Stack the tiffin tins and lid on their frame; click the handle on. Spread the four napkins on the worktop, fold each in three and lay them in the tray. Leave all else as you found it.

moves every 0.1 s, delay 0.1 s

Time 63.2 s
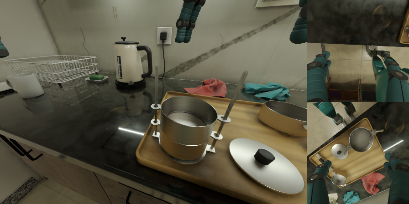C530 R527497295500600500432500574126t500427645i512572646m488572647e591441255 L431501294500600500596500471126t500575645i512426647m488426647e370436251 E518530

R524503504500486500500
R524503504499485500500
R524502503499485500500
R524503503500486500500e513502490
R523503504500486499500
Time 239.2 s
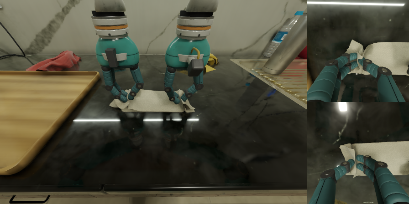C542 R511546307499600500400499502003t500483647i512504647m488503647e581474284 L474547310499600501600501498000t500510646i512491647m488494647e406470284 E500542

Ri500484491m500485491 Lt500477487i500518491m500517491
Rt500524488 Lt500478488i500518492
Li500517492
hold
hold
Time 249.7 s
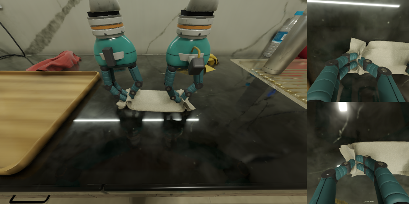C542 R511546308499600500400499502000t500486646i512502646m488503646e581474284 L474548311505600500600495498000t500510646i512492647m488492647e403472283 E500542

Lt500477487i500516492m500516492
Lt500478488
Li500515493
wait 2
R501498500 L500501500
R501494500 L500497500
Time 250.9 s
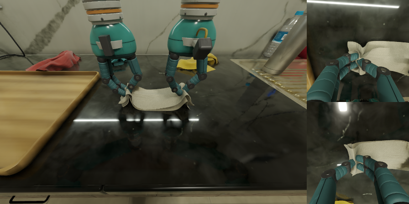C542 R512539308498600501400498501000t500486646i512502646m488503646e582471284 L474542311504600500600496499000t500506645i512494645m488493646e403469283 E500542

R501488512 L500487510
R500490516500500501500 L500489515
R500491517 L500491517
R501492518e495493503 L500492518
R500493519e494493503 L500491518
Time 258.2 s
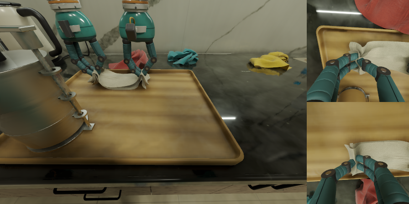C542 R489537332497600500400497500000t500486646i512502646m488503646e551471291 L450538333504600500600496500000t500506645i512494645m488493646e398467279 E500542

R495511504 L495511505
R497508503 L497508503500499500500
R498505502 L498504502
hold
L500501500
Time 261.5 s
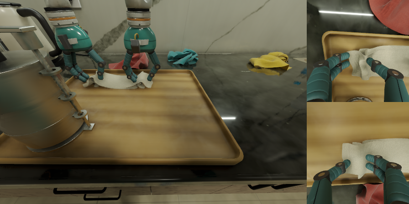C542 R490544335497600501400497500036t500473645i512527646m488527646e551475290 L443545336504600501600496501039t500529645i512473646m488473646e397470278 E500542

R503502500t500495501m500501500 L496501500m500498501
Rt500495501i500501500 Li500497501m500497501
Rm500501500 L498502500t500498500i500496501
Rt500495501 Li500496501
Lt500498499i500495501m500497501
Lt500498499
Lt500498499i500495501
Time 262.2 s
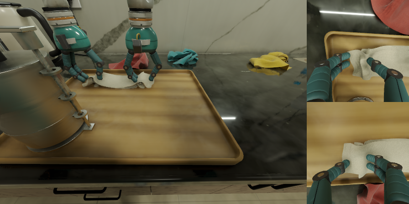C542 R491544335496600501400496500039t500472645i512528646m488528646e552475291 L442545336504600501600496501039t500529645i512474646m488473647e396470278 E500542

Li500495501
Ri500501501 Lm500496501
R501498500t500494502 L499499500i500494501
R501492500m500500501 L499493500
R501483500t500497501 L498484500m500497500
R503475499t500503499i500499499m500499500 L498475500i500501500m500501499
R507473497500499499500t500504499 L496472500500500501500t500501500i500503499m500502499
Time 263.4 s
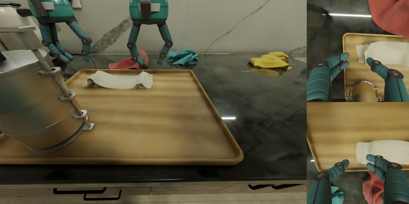C542 R498527332500600500400500499041t500470646i512528646m488528647e560466292 L438528336500600500600500500041t500529645i512472646m488471646e394461276 E500542

hold
hold
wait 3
R500499500 L501500500
hold
hold
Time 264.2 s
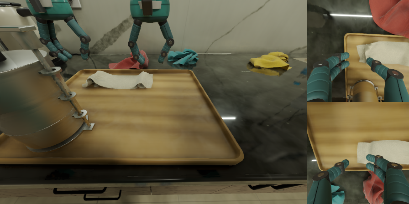C542 R498527332500600500400500499041t500470646i512528646m488528647e561466292 L437527336500600500600500500040t500529645i512472646m488472646e394460276 E500542

hold
R498502500t500492500i500509501m500509500
R496504499500500501500t500491500i500510501m500510500
R494507499i500509500m500509500
R492509499500500502500
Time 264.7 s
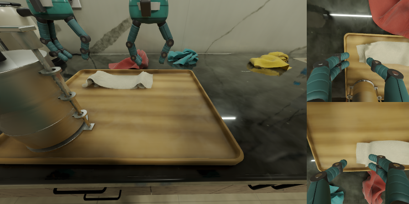C542 R497528332500600500400500499055t500463646i512535647m488535647e560466292 L437527336500600500600500500040t500529645i512472646m488472646e394460276 E500542

R490511498
R488512498500500502500
R487512499500500502500
R488513498500500502500
R488513498500501502500e493505499
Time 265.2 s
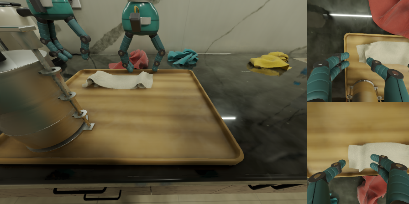C542 R491533331496600500400496499059t500461646i512538647m488538647e556470291 L437527336500600500600500500040t500529645i512472646m488472646e394460276 E500542

R488513499500501503500e492505499
R489513499500500502500
R490514499
R488512499
R487508500
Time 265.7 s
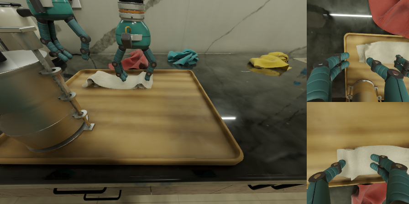C542 R484542330493600499400493500059t500461646i512538647m488538647e551474290 L437527336500600500600500500040t500529645i512472646m488472646e394460276 E500542

R489505500500500499500
R494503500500500497500
R498502500
R499502500501500498500
hold
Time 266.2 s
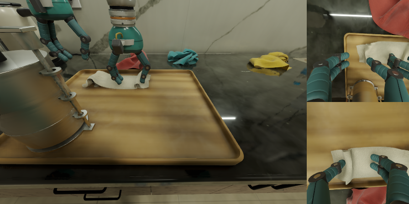C542 R481544330496600500400496500060t500461646i512538647m488538647e544475289 L437527336500600500600500500040t500529645i512472646m488472646e394460276 E500542

hold
hold
R500501500t500499499
R500502500
R499503500
R499503500
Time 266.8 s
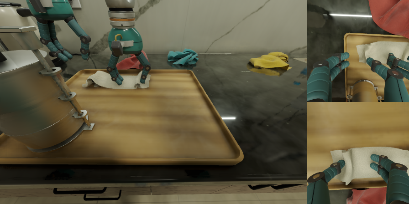C542 R481544330497600500400497500060t500461645i512538647m488538647e544475289 L437527336500600500600500500040t500529645i512472646m488472646e394460276 E500542

R500504500
hold
R500503500t500501501m500501500
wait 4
Rm500501500
Rt500501501
hold
Ri500501501
R500503500t500492500i500510500m500509500
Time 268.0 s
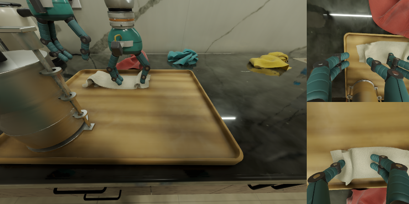C542 R480544330498600500400498500060t500461646i512538646m488538647e543475289 L437527336500600500600500500040t500529645i512472646m488472646e394460276 E500542

R502503500t500482500i500519500m500515500
R503503500t500480499i500521499
R504503500t500481499i500517499
R504503500t500487499i500511499
R504502501t500491499i500498500
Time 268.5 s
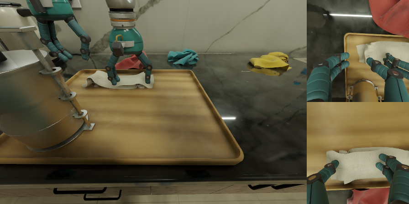C542 R481545330497600500400497500096t500443645i512559646m488552647e544476289 L437527336500600500600500500040t500529645i512472646m488472646e394460276 E500542

R505503501t500495499i500493500
R505503500t500504500i500498501m500499500
R505503500t500516501i500495502m500492501
R504503500t500525500i500489502m500485500
R503504500t500529499i500482502m500481500
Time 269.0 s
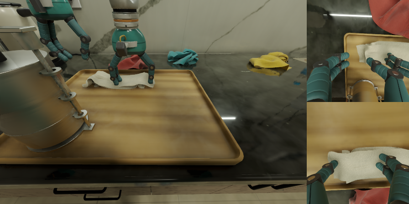C542 R483545330497600500400497500092t500445645i512558647m488551647e546476289 L437527336500600500600500500040t500529645i512472646m488472646e394460276 E500542

R502504500
R502504500t500513499i500489500
Rt500502500i500493499m500499500
Rt500505499i500486498m500493499
Rt500503500i500489499m500495499
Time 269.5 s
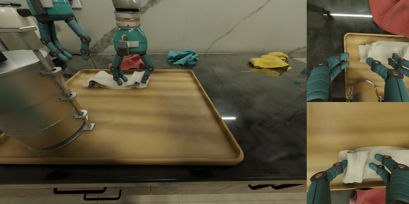C542 R484545330496600500400496500055t500469645i512547647m488535647e548476290 L437527336500600500600500500040t500529645i512472646m488472646e394460276 E500542

Rt500502500
Ri500494500m500497500
Ri500496500
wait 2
Rt500500501
Rm500500501
R502502500499500501500t500498501i500495500m500502501
R503502500499500502500t500496500i500494500m500503500
R503502500500500503500t500495500i500495500m500503500
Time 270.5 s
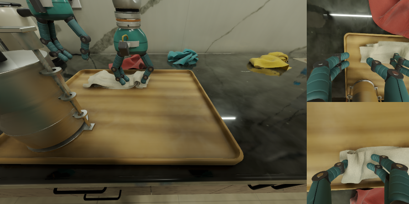C542 R484544330496600500400496500046t500471645i512538646m488530647e548476290 L437527336500600500600500500040t500529645i512472646m488472646e394460276 E500542

R503502500500500504500t500494501m500503500
R503501500500500505500t500493501
R504502500500500505500t500493502m500501500
R504502500500500504500t500492502
R504503500499500504500t500492502
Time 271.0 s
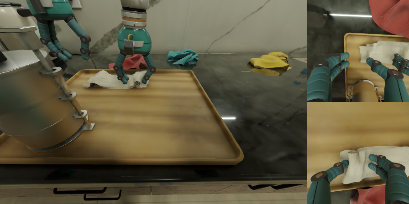C542 R484544330488599500401488499047t500470644i512534647m488533647e554477290 L437527336500600500600500500040t500529645i512472646m488472646e394460276 E500542

R504503500499500504500t500491502
R504503500500500504500t500490502
R505503500500500505500
R507504500499500504500t500489501
R511504501499500502500
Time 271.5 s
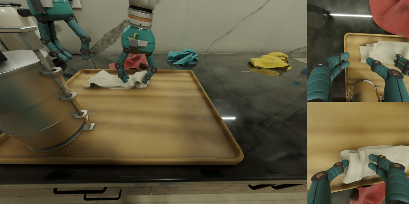C542 R485543330481598500402481499047t500469645i512534647m488533647e559478290 L437527336500600500600500500040t500529645i512472646m488472646e394460276 E500542

R514505501t500487501
R515505501
R516505501t500487502
R516505501t500487502
R517506502t500486502
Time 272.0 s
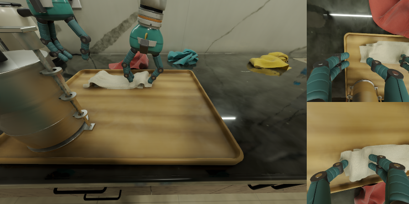C542 R490543331479598500402479499048t500468645i512534647m488533647e565479290 L437527336500600500600500500040t500529645i512472646m488472646e394460276 E500542

R517506502
R517506501
R518506501t500485501
R518506501
R518506502
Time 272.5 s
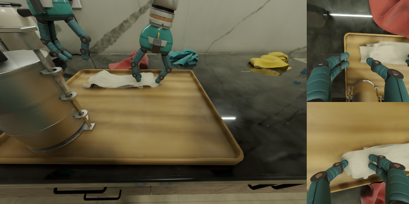C542 R497543331479598500402479499049t500468645i512534647m488533647e571479289 L437527336500600500600500500040t500529645i512472646m488472646e394460276 E500542

R515506501t500485501
R513506501
R511506501
Rt500486502
hold
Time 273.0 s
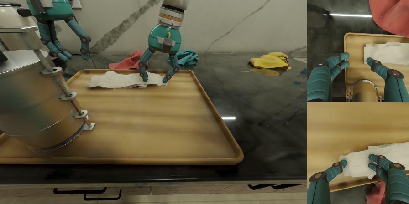C542 R502543332479598500402479499050t500466645i512534647m488533647e575479289 L437527336500600500600500500040t500529645i512472646m488472646e394460276 E500542

hold
R505502500500501499500t500504501i500492500m500492500 L501500500500498500500t500496500i500505500m500505500
R505497500500501497500t500510500i500488500m500488500 L501501500500496500500
R503490501500500496500t500512500i500489500 L502500500500495500500t500496500m500505500
R500484501500498496500t500509498i500494499m500494499 L502500499500494500500t500496500i500504500m500504500
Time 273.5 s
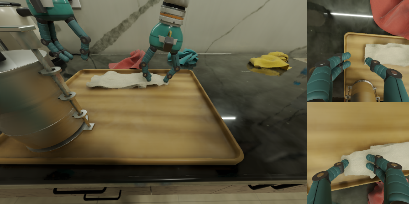C542 R503542331482598500402482500037t500471646i512526647m488525647e575478289 L438527336500600500600500504033t500526645i512476646m488476646e394460276 E500542

R499486500500495496500t500517494i500488496m500488496 L502501498500491500500t500496499i500503499m500503499
R500491500500492497500t500522491i500483494m500483494 L503503498500490500500t500498500i500502500m500502500
R501496500500490498500t500501500i500499500m500499500 L503503498499490500500t500495499i500504499m500504499
R501498501501489499500t500490504i500507503m500507503 L503502498499489500500t500488496i500509497m500510497
R501499501501489499500 L503502498500489499500t500498500i500502500m500502500
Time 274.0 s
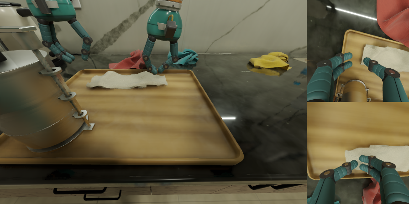C542 R504536332487599498402487486008t500488641i512513644m488513644e572474290 L439528335500600500598501521023t500521645i512480646m488480646e394460276 E500542

R501499501500489499500i500505502 L503502498500489499500t500504501i500497501m500497501
R501499500500489499500 L503502498500489500500t500507503i500495502
R501499501501489499500 L503502498500490500500
R501499501501489499500 L503502498500490500500
R501499501500489499500 L503502498499489500500
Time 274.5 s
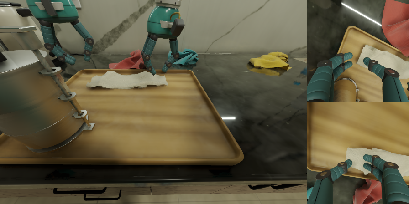C542 R504535332489599498407489465026t500478645i512521647m488520646e571473290 L441528334500600500591500541025t500522646i512479646m488480646e394461276 E500542

R501499501500489499500 L503502498499489500500
R501499501500489499500 L503502498500489500500
R501498500501488499500 L503501498500489500500
R501498500501488499500 L503501498500490500500
R501499501500489499500 L503502498500490500500
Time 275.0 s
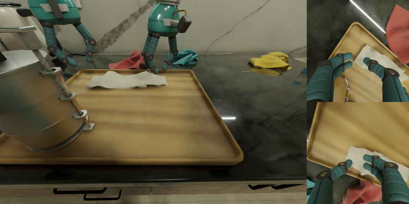C542 R505534332492600497417491445026t500478645i512521647m488521646e570472290 L442529333500600500580500560026t500522646i512479646m488479646e395461276 E500542

R501499501500489499500 L503502498500489500500
R501499501501489499500 L503502498499489500500
R501499501501489499500 L503502499499490500500
R501499500500489499500e497494501 L502502499500490500500
R501498500500489499500 L502502499500489500500
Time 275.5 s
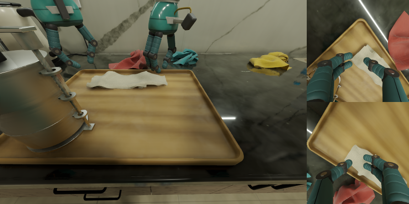C542 R505533333495600496430493429026t500478645i512521647m488521646e568472291 L444530332500600499567500574026t500522646i512479646m488479646e395461277 E500542

R501498501501489499500 L502503500500489500500
R501499501501489499500 L503503500499489500500
R501499501500489499500 L502502499499489500500
R501499501500489499500 L502502499500489500500
R500500500501489499500 L502503499500490500500
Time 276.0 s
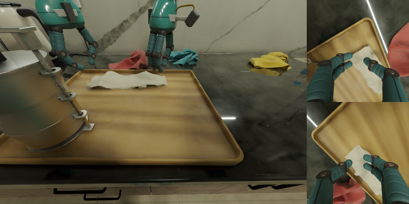C542 R506532333497600496445495417026t500478645i512521647m488521646e567470291 L445531332500600499551501586026t500522646i512479646m488479646e396462277 E500542

R500501500501488499500 L503503500500490500500
R500502500500488500500 L503502500500489500500
R500503500500489500500 L503502500499489500500
R500503500500489500500 L503503499499490500500
R500502500500489500500 L502503499500490500500
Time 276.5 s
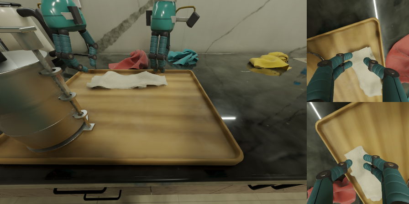C542 R506533334499600497467497406026t500478645i512521647m488521646e567470291 L447533332500600499531501595026t500522646i512479646m488479646e397463278 E500542

R500502500501489500500 L502502499500489500500
R500502500501489500500 L502502500500489500500
R501503500500489500500 L503503500499489500500
R500503500500489500500 L502503499499490500500e502498502
R500502500500490500500 L502502499500491500500
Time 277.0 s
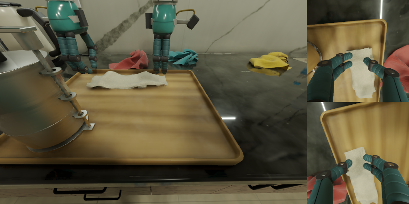C542 R506534334499600497485497401026t500478645i512521647m488521646e567471291 L448534332500600498513502599026t500522646i512479646m488479646e398464278 E500542

R500501500500492500500 L502501500500493500500
R500500500501494500500 L501501500500494500500
R500501500500496500500 L500501500500496500500
R500501500500498500500 L500501500
hold
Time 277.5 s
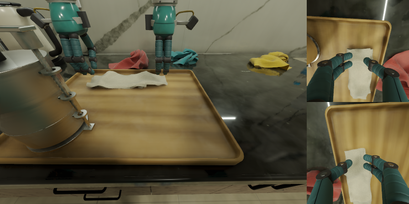C542 R506535334499600498500498400026t500478645i512521647m488521646e567471291 L449535331500600498499502600026t500522646i512479646m488479646e398463279 E500542

hold
hold
R499509501 L501510500
R499517502500500499500 L502519501
R498521502 L502524502
R498518502 L502521502
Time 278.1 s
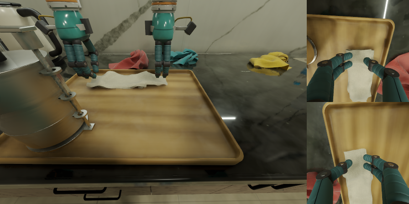C542 R506539334500600498500498400026t500478645i512521647m488521646e565473291 L449539331500600498500502600026t500522646i512479646m488479646e399465279 E500542

R500511501 L501513501
R500503500
Lm500498501
hold
hold
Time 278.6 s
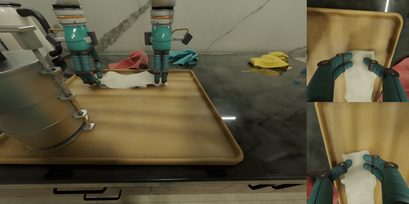C542 R505544334500600498500498400026t500478645i512521647m488521646e564476291 L450544332500600498500502600025t500522646i512479646m488481646e400468280 E500542

Lm500497502
R500500500 Lm500498501
R500501500 L500501500
R500502500
R500503500 L500502500
R500503500 L500502500
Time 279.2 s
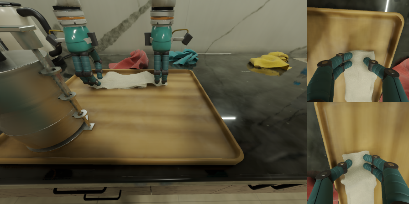C542 R505544334500600498500498400026t500478645i512521647m488521646e564476291 L450545332500600498500502600026t500522646i512479646m488479647e400469280 E500542

R500503500 L500502500
L500503500
hold
Rt500500501m500501501
Li500499501
Rm500502501
hold
Lt500500499
Rt500503500i500497500m500497500 Lt500496499i500503500m500503500
R500503499t500505500i500495500m500495500 L500502499t500495500i500505500m500505500
R500502498t500505500 L500502498
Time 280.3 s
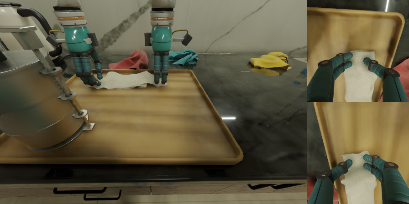C542 R505544335500600498500498400025t500479646i512521647m488520647e564476291 L450545332500600498500502600025t500522645i512480646m488479646e400469280 E500542

R500502498t500506500i500495500m500495500 L500502498500499500500t500496500i500505500m500504500
R500502497t500506500i500495500m500495500 L500502498t500495500i500505500m500505500
R500502497t500506499i500495500m500495500 L500502498t500495500i500505500
R500503497t500507499i500495500m500495500 L500502498t500495500i500505500m500504500
R501503497t500507499i500495500m500495500 L500502498t500495500i500505500m500505500
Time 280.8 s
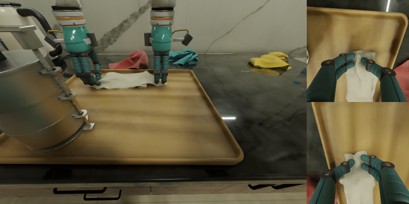C542 R505544333500600498500498400013t500484646i512514647m488514647e565476291 L450545331500600498499502600012t500515646i512486647m488485646e399469280 E500542

R501503497i500495500m500495500 L500502498t500494500i500505500
R500503497t500505500i500495500m500495500 L500503498i500505500m500504500
Rt500505500i500495500m500495500 L500503497t500493499i500505500m500505500
R501503498t500505500i500495500m500495500 Lt500498499i500505500
R501503497t500501500i500494500m500495500 L499503497i500505500m500505500
